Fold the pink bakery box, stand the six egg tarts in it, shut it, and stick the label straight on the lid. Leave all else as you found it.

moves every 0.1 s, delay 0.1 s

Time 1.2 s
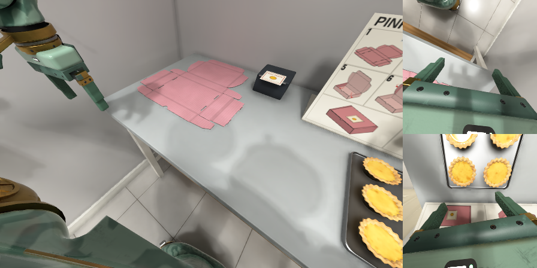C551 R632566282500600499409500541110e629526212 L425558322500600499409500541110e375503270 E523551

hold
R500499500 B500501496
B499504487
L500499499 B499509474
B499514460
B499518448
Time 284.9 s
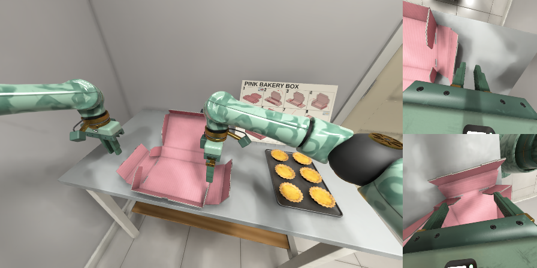C537 R510597323496599488474487404104e572546289 L420592339500600499403500524020e380521282 E512537

R497508487492500502500
R498510487491500502500
R498512489491500502500
R499513491492500502496
R499513494500500500500
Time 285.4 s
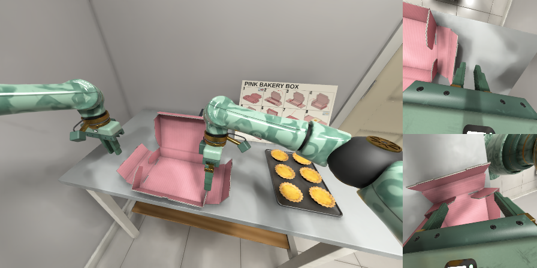C537 R509599317493597477475476406106e572548289 L420592339500600499403500524020e380521282 E512537

R500512496508500498500
R501511499507500498500
R502509503502501499486
R502509506500501499500
R502510507503501499488
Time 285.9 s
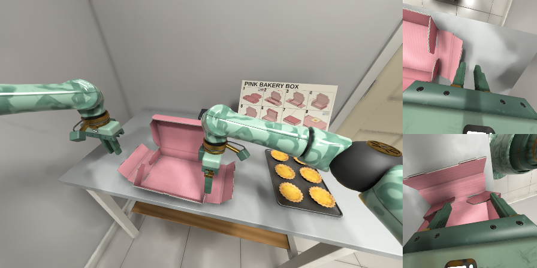C537 R508603316495599485474484405087e574550289 L420592339500600499403500524020e380521282 E512537

R503511508507501498500
R503511507510501497489
R503513505509501496500
R501510502
R501511501503500499500
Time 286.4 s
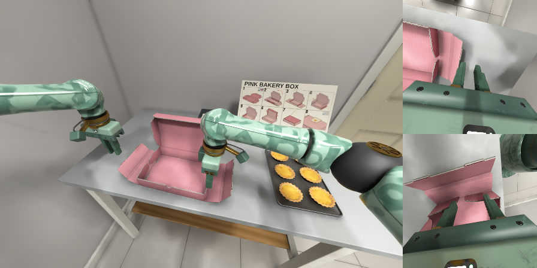C537 R509605320498600496472495404060e575550288 L420592339500600499403500524020e380521282 E512537

R500512500502500499500
hold
hold
L500513504
L501526508
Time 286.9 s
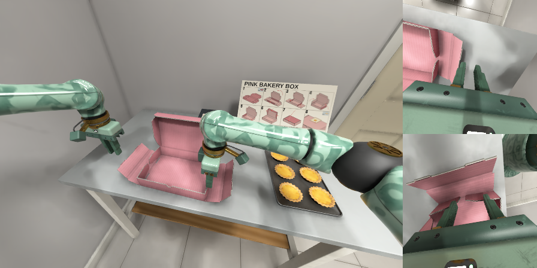C537 R509605320499600498472498404059e575550288 L420592339500600499403500524020e380521282 E512537

R500512500 L502533509
L504529508500501499510
L513518503500501497500e504508508
L524505498499500493521e503504505
L531497494497500488500e500505502
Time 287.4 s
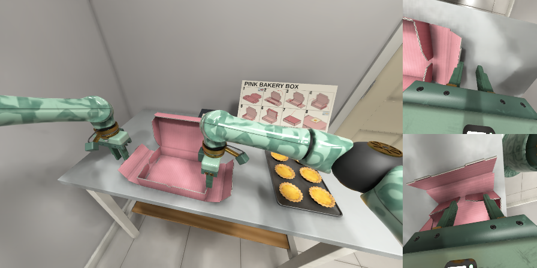C537 R509605320499600498472498404059e575550289 L423605342502600498403502525030e383525287 E512537

L532494493496500483517
L531497493495500480500
L530501493495500480504
L530502493496500485500
L527503494498500492500
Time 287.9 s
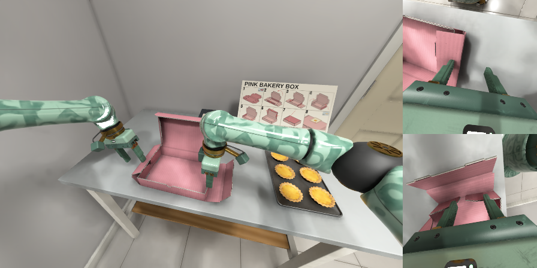C537 R510605320499600498472498404060e575550289 L438603338529595492408531524070e382529287 E512537

L517502496499500497500
hold
hold
hold
hold
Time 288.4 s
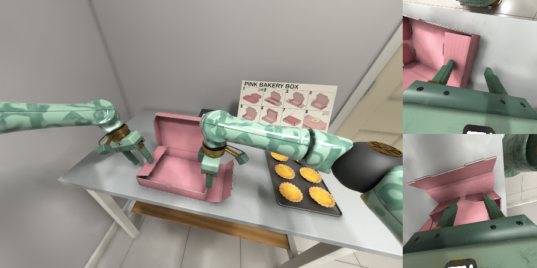C537 R509605320499600499472498404060e575550289 L445604336536593490410538523070e383529289 E512537

hold
hold
hold
L508502499500500500486
L515504497500500500474
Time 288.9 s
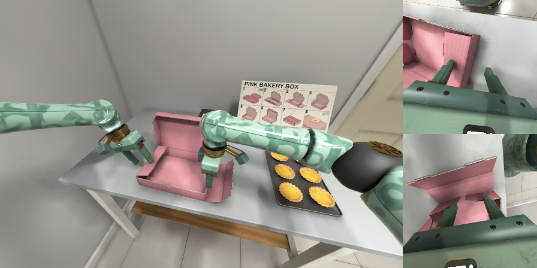C537 R509605320499600498472498404060e575550289 L445604336537593490410538523070e383529289 E512537

L515505497500500502500
L509506498501500506500
L505506499503500514500
L503507500505500521500
L501508501506500524500e530477518
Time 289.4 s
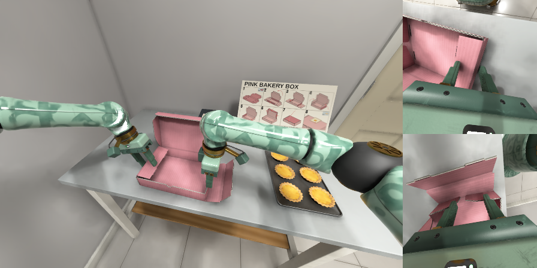C537 R509605320499600498472498404060e575550289 L451605335529595492407530523044e388526293 E512537

L499508501505500522496e530482517
L498510502503500513500
L497513502501500505493
L497515501
L497515501500500500487
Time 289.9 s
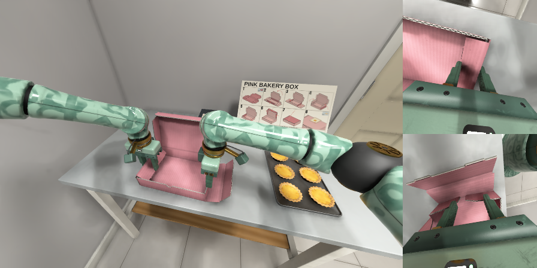C537 R509605320498600499472498404059e575550289 L450610335500600499403501525038e399519300 E512537

L497510502
L497506502500500500490
L497504502500500500490
L497502502500500499490
L496501502499500499490
